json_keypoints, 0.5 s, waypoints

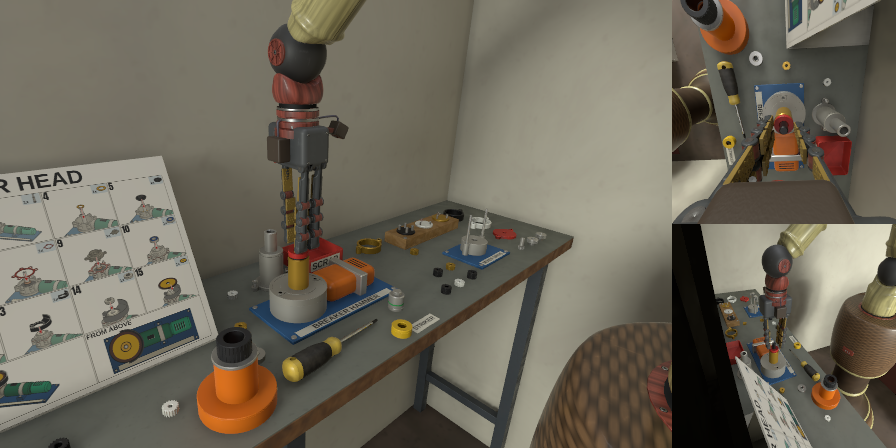R 596 -110 146, 0 0 -100, 96 -27 0, 33. Camera 212 401 411, 49 -80 -36, -85 -53 3
{"arm": {"points": [597.0, -110.1, 265.5, 571.1, -103.2, 145.6, 621.8, -117.1, 145.4]}}

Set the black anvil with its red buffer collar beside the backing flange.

{"arm": {"points": [596.2, -109.7, 263.3, 586.2, -107.2, 143.3, 605.9, -112.6, 143.3]}}
